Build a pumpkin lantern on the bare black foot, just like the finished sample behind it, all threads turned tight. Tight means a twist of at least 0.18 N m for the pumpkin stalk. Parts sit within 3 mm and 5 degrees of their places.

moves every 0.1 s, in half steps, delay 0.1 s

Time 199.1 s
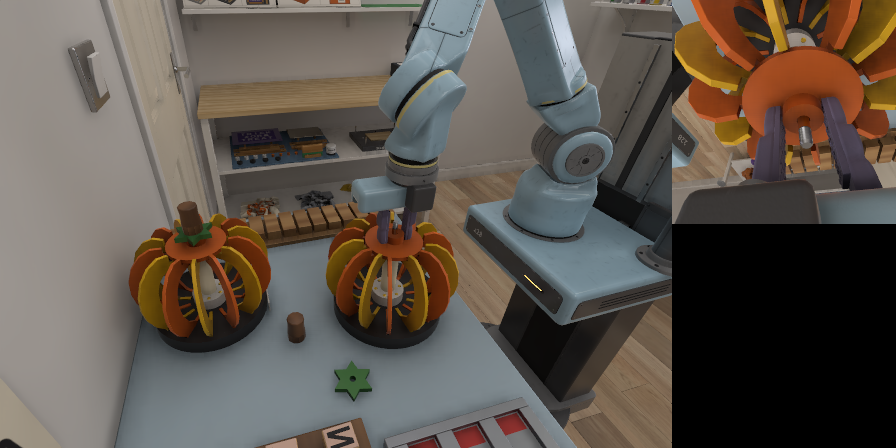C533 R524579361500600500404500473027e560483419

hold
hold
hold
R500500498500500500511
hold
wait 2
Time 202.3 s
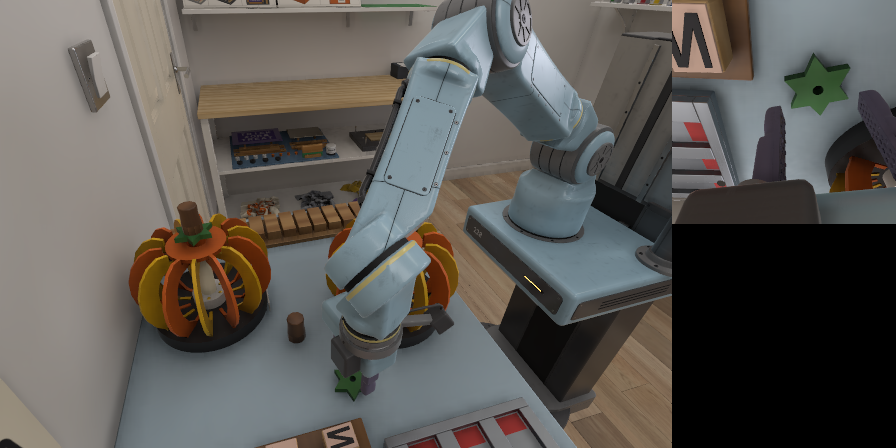C533 R508608319500600500449500586052e543512378

R500502500
hold
hold
R500512502
R500524504
R498528506
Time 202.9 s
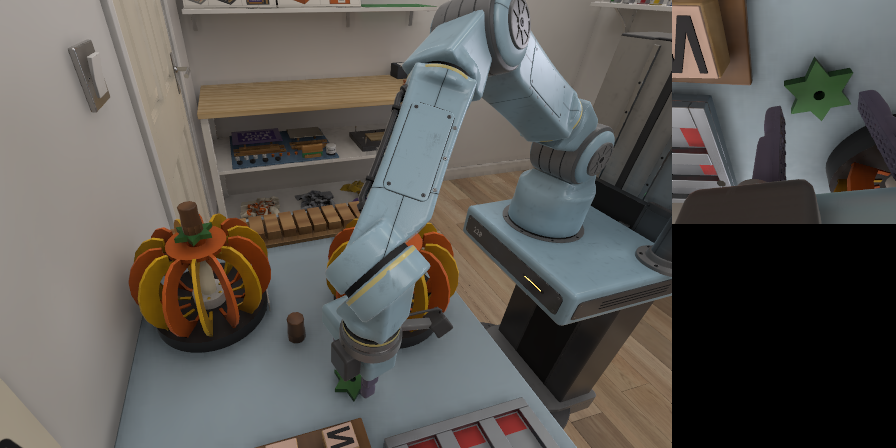C533 R509611319500600500449500586052e542514377

R496520506
R498510504
hold
R500500500
R500500500500500502483
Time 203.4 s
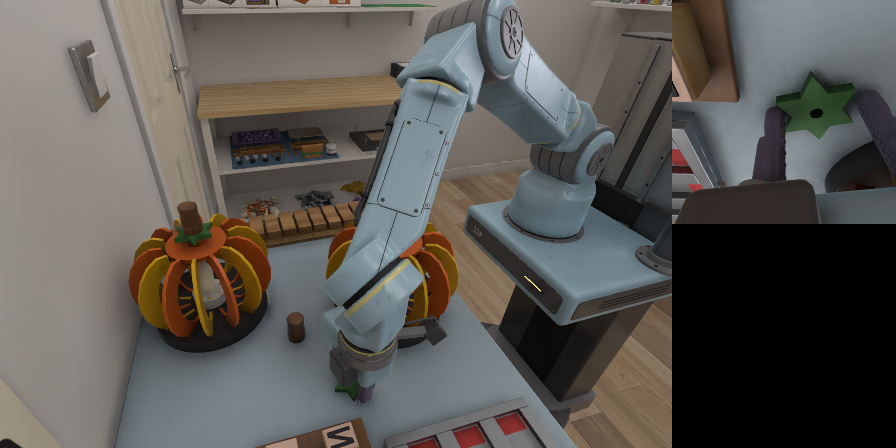C533 R508614320500600500449500586052e541515377

hold
hold
hold
hold
hold
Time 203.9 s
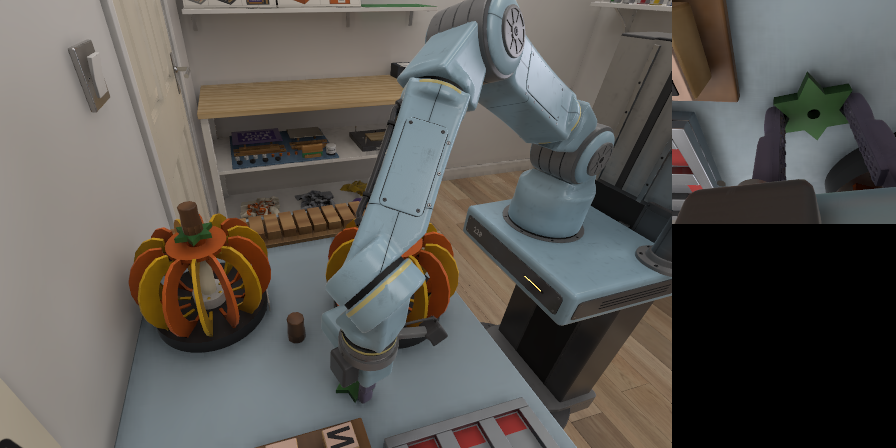C533 R508614320499600500449500586042e541515377

hold
R500500500500500500490
hold
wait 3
R500488500
R500470500
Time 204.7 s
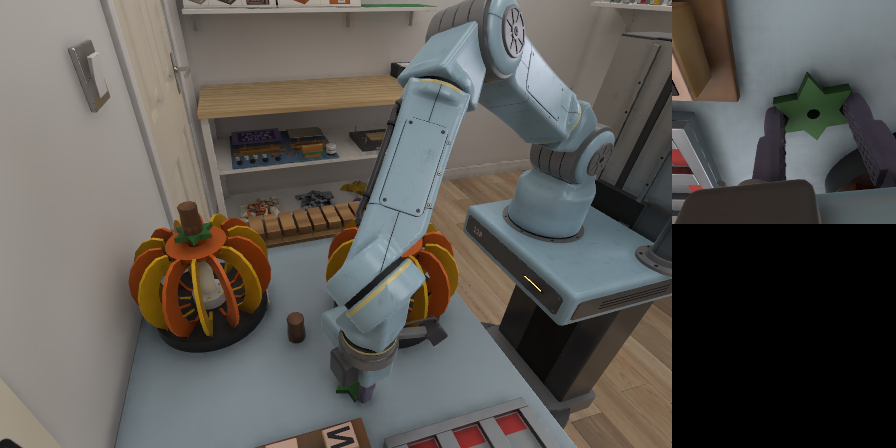C533 R508614320499600500449500586042e541515377

R500436500
R500404502
R503380508e528442534
R509374519500500498500
R519384543
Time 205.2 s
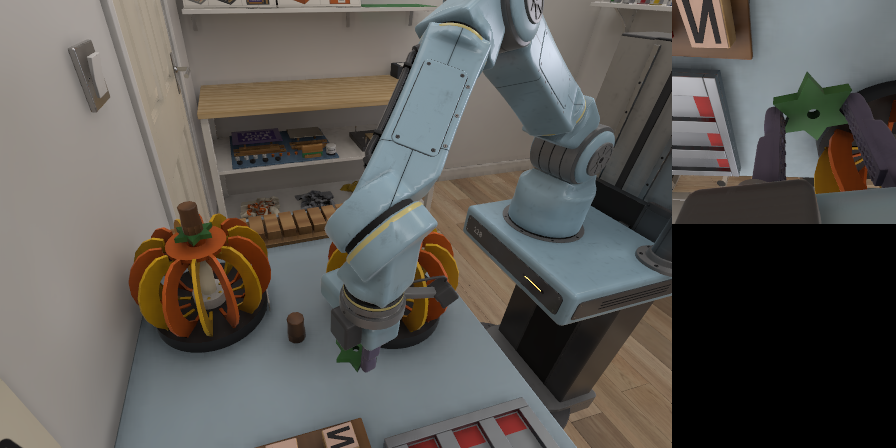C533 R509591321499600500449500586042e549501384

R532400566
R542428589
R546454595
R537476579500498500500
R523490552
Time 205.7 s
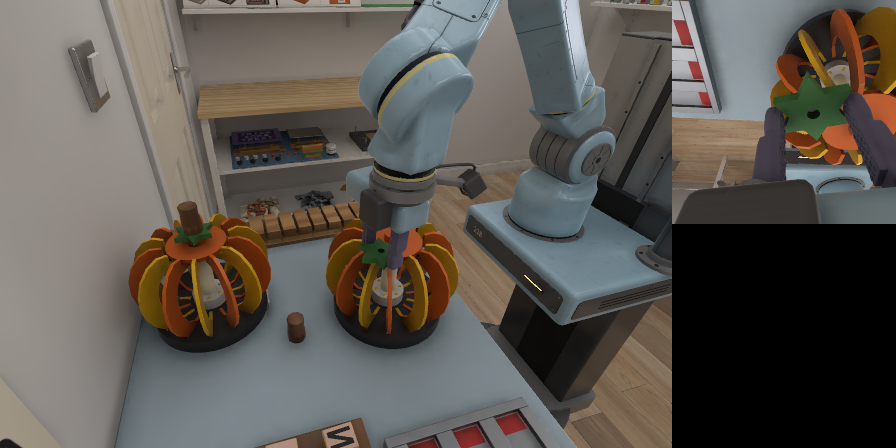C533 R518570342499600500449500586042e564483402

R510498525
hold
hold
hold
R507502518
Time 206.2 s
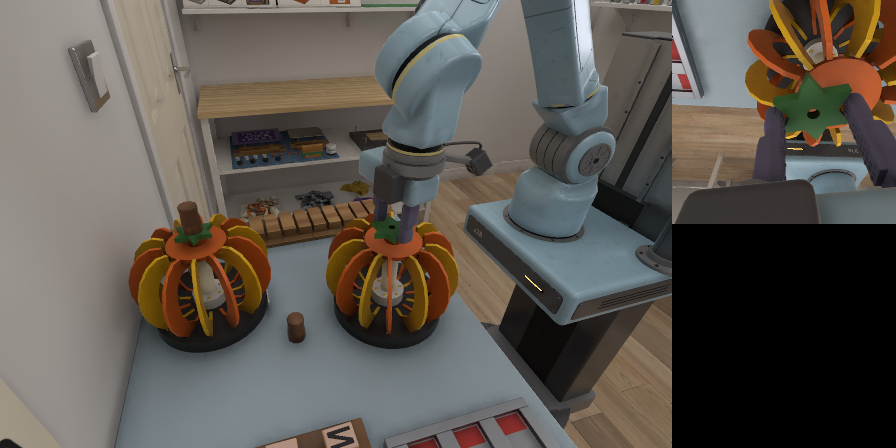C533 R520569346500600500448500586042e566481404

R513504539
R515506547
R511508541
R506506524
hold
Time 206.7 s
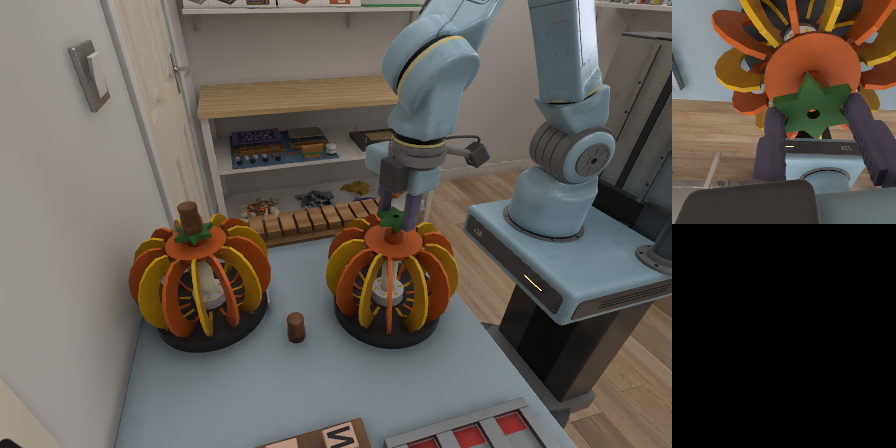C533 R523570356500600500448500586042e570478408

hold
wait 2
R500506500
R500510500
R500510500
R500512500
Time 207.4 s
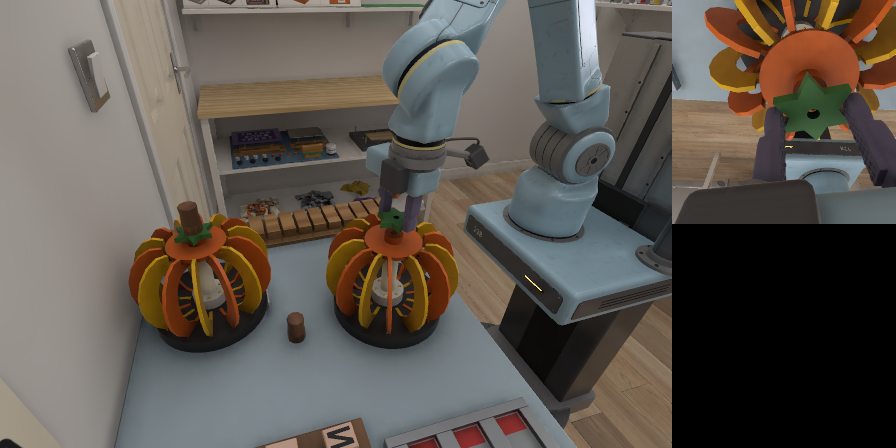C533 R523572356500600500448500586042e569478408

R500512500
R500512500
R500512500
R500510500
R500514500
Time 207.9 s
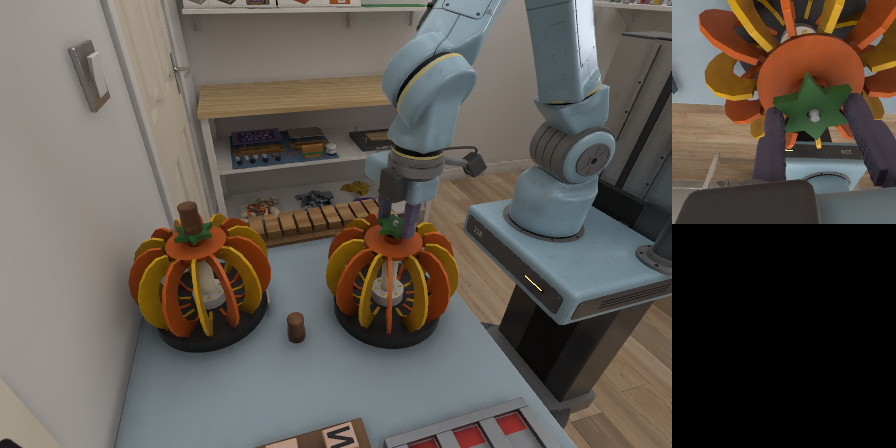C533 R524574356499600500448500586042e568479408

R500500500
hold
hold
hold
hold
